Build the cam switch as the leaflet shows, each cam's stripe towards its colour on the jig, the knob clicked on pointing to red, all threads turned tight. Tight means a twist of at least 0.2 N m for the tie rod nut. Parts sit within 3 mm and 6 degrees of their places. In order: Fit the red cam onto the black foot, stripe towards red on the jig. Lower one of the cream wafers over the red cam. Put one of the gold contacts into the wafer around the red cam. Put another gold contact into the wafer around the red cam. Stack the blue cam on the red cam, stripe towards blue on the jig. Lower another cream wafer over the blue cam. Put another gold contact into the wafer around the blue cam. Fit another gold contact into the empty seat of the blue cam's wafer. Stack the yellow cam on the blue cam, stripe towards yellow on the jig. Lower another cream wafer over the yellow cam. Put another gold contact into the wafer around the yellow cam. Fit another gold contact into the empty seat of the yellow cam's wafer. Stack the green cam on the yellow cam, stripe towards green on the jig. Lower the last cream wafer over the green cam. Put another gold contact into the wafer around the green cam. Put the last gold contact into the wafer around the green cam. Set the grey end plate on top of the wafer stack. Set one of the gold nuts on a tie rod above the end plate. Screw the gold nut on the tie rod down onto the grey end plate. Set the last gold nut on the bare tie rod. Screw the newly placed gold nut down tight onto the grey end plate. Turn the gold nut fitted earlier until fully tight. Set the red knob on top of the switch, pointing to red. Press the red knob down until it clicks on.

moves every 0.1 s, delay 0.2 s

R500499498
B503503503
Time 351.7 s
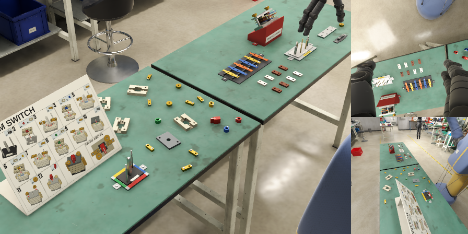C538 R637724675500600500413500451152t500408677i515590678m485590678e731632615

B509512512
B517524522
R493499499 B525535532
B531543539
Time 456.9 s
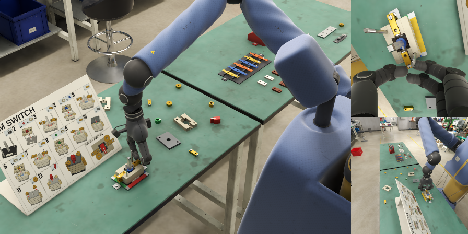C538 R470799569511599490462514592001t500486659i515514661m485504657e547667630

R500500497503500503500
R500501496503500503500
R501501498
R502501500502500502500
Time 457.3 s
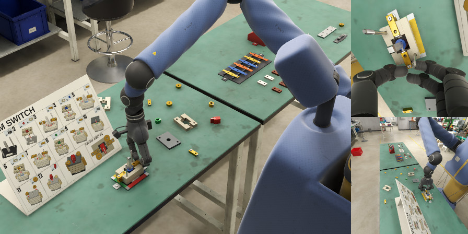C538 R469800569507599493462509592001t500486659i515514661m485504657e547666629

R501502500
R500502498501500501500
hold
hold
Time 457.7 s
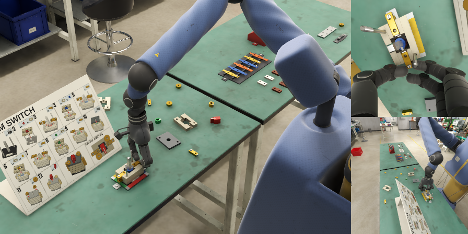C538 R470801569505600495461506592001t500486659i515514661m485504657e547666629

R501499499t500505498i500492496
R501499500t500502499i500497499
R502498501t500499500i500501500m500501500
R502496502t500498500i500502500m500502500
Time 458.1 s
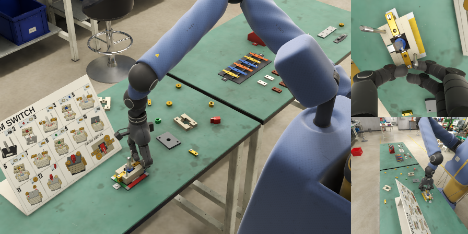C538 R470801569504600495461506592001t500486659i515514661m485504657e547666629

R503491502t500496500i500504500m500504500
R503486502t500493500i500507500m500511501
R503485502501501500500t500487499i500513499m500519502
R502488501501503500500t500490499i500509499m500517502
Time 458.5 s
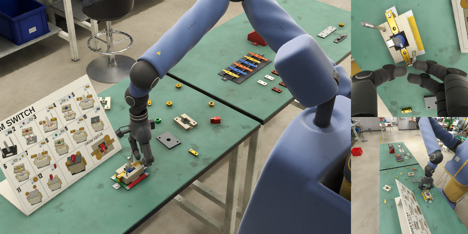C538 R471799570504600496461506592006t500483659i515516661m485507657e548665630

R503494503500512500500t500494500m500511502
R506497508500522500500m500505501e512506514
R511499514500533500500e518510521
R515499518500542500500e524514527
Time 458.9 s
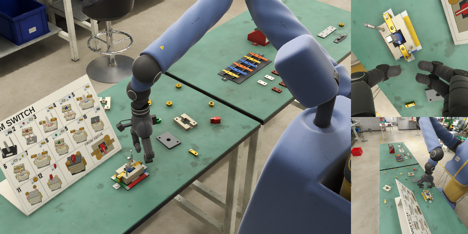C538 R472795572504600496473505596031t500472659i515526660m485525660e552663631

R518499523499547500500e530516531
R520499527500549501500
R522499530500550500500
R523499530499550500500
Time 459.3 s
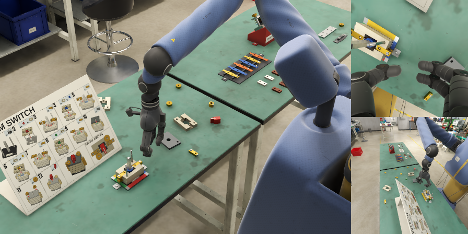C538 R479794581499600494536506593032t500471659i515526660m485526660e562667642

R523499531499550500500e538513525
R524500531500551500500e537510521
R523499530500551500500e535511519
R523499530499552500500e534513517
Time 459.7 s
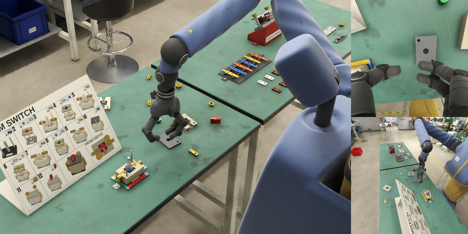C538 R489795595494600495590508543032t500472659i515526660m485526660e579674654

R522499530499552500500e533511515
R523499530499552500500e532510513
R522498530499552500500e532509512
R523499530498553500500e532510511
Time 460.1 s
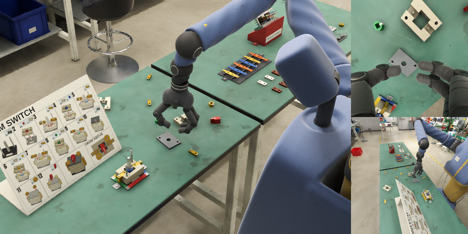C538 R499795609491600499594508467032t500472659i515526660m485526660e595678661

R523499531498553500500e530510509
R523499531499554499500e528510509
R522499531499553499500e526509507
R522499531498554500500e527509506
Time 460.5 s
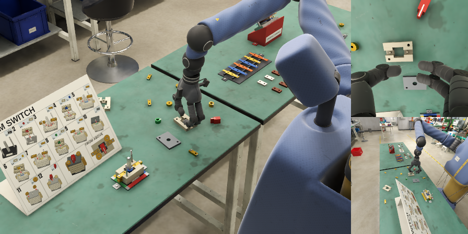C538 R509795623491600503542507410032t500472659i515526660m485526660e609682666

R522499530498554500500e527509506
R523498530498553500500e526510505
R522498531498553500500e526512505
R522499531498554500500e526511504
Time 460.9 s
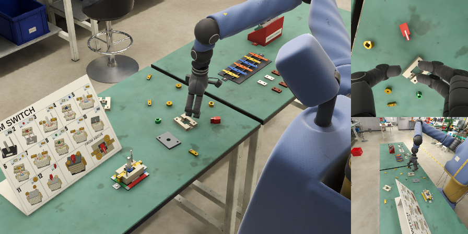C538 R519795637495600505464503407032t500472659i515526660m485526660e621685668

R521499530498554500500e524510503
R521499529497554500500e525508502
R518502525497552500500e520489496
R515506520498548500500e512471489
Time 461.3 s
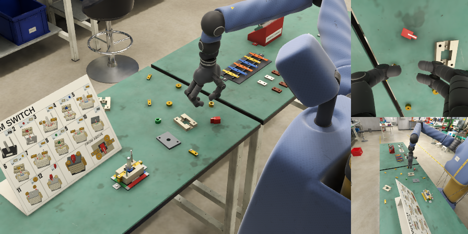C538 R529795651498600504407500462032t500472659i515526660m485526660e632689670

R512512515499540500500e508482493
R509519511499531500500e509506502
R505519507499520500500e505514505
R503513503499509500500
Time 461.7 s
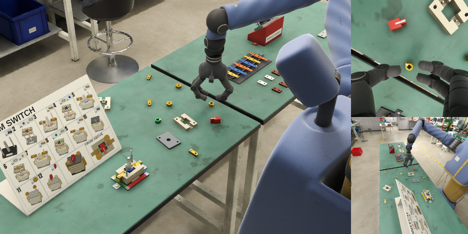C538 R535799659500600501404499527032t500472659i515526660m485526660e639682667

R501505499
R500500498
hold
hold
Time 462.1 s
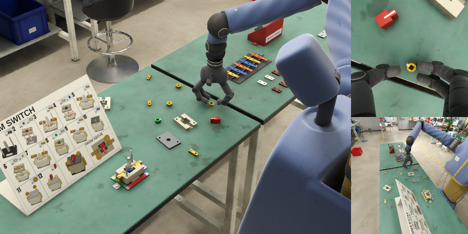C538 R537805661500600500408500539032t500472659i515526660m485526660e640686669

R498503499501497500500
R497507499501494500500
R498508498
R499506498
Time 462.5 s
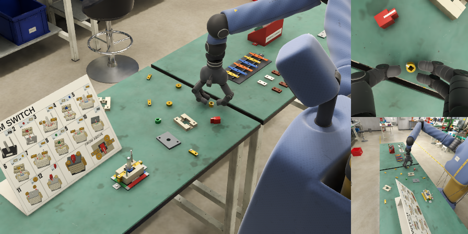C538 R536806661500600500407500536032t500472659i515526660m485526660e639687669

R500503498
hold
hold
hold
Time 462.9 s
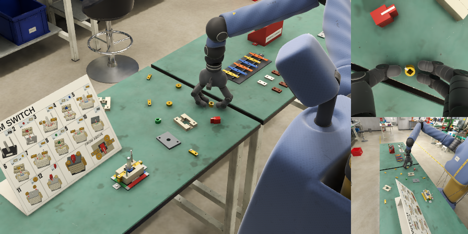C538 R536809661500600500406500534032t500472659i515526660m485526660e638688669

Rt500507499i500495500m500495500
hold
Rt500506500i500495500m500495500
Ri500495500m500495500
Rt500502500i500495500m500495500
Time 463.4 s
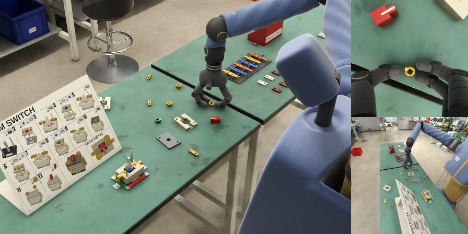C538 R536808661500600501406499534022t500477658i515522660m485522660e638688669

Rt500502500i500495500m500495500
Rt500503500i500495500m500495500
Rt500504500i500495500m500495500
Rt500501500i500495500m500499500
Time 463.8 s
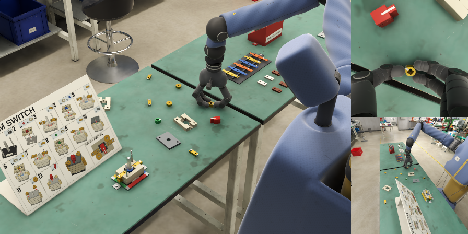C538 R536808661500600501406499534014t500480659i515517660m485517660e638688669

Ri500499500
R500499499t500502498i500499499m500498499
Rt500504497i500498498m500497498
R500496499
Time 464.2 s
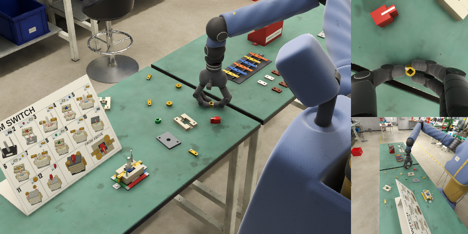C538 R536808661500600501406499534012t500481659i515514661m485515660e638688669

R500489499i500497499m500496499
R498478496500497500500t500503499i500497499m500496499e502491497
R495467491500493500500e499482494
R488458482500485500500e492475491
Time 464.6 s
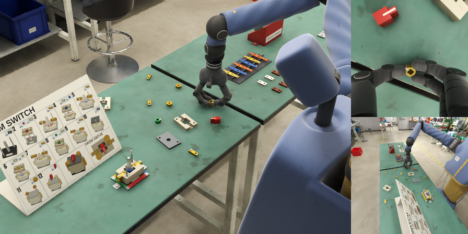C538 R536806661500600501406499534010t500482658i515514660m485515660e639687669

R480453472500474500500
R472457463500464500500
R467466457500457499500t500504499i500497498m500496498e465472488
R465478453500452499500t500505498i500496498e459475487
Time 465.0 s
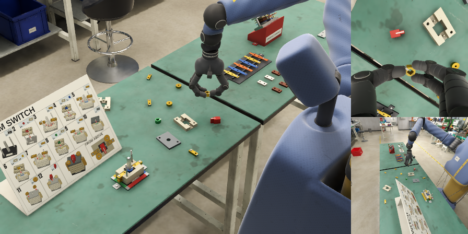C538 R529788652499600501400499505010t500482658i515514660m485514660e635677665

R465488451500451500500m500495497e458481488
R466496451500452500500e457487489
R465498451499452500500e455488487
R465500452499452500500e455489485
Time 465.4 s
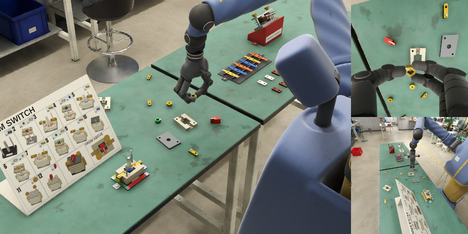C538 R514780632500600501421500438009t500482658i515514660m485514660e618665660

R465499452500453501500e454489482
R465499451500453501500e455490481
R465498451499454501500e455491479
R465499452499455500500e455491476
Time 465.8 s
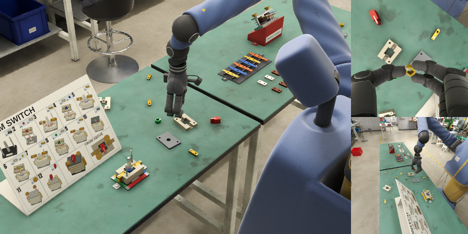C538 R499780612500600501481501402009t500482658i515514660m485514660e597659652

R465499452500455501500e455491473
R465499451500455501500e456492471
R465498451500456501500e457492468
R465498452500458501500e458493466
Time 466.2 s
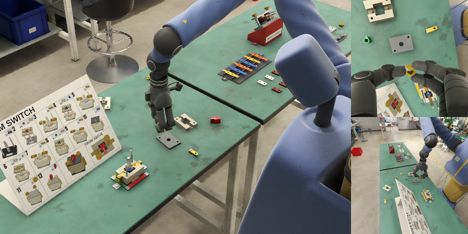C538 R483781591500600500547500412009t500482658i515514660m485514660e576654640

R465498452500458501500e459493463
R468500455500462500500e463495464
R471504459500467500500e466499467
R478506468499475501500e474502476
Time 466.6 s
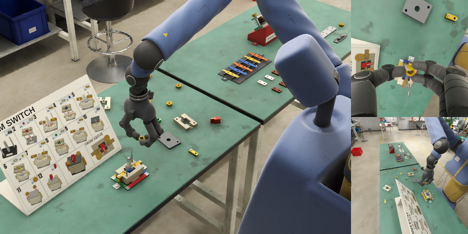C538 R468780571500600500590500457009t500482658i515514660m485514660e557649624

R485508480499484501500
R493507490500492501500
R497503495500497501500
R500499498
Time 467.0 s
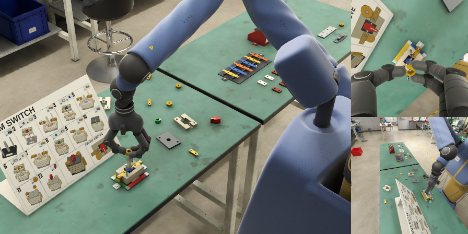C538 R459784560501600500599499489009t500482658i515514660m485514660e545649612

hold
hold
R500500499499498499500
R500503498499495495500
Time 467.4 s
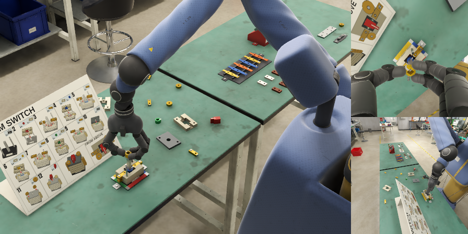C538 R459784559500600500600500490009t500482658i515514660m485514660e544649612

R500503498499494494500
R500502498
R501501499500499499500t500504499
R501502499
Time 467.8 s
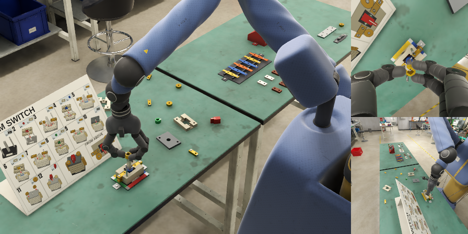C538 R459785559506600499600494497009t500482658i515514660m485514660e541650610

R501504499
R500505499t500503499
R500505499t500502499i500497498
R500505499
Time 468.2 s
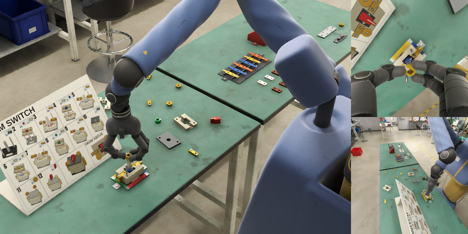C538 R459787559506600499600494497009t500482658i515514660m485514660e541651610

R500505498
R500505498
R500505499
R500505499
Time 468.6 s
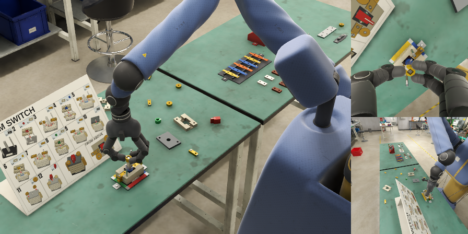C538 R459789559506600499600494497010t500481658i515513660m485514660e540652610

R500505499
R500505499
R500504499
R500504499
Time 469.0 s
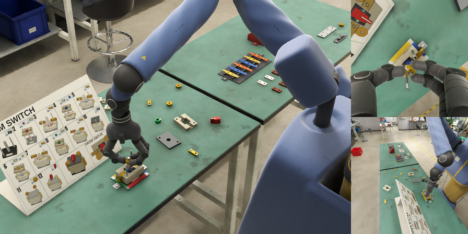C538 R459792559506600499600494497010t500481658i515514660m485514660e539654611

R500505498
R500505498t500503499
R500505499
R501505499
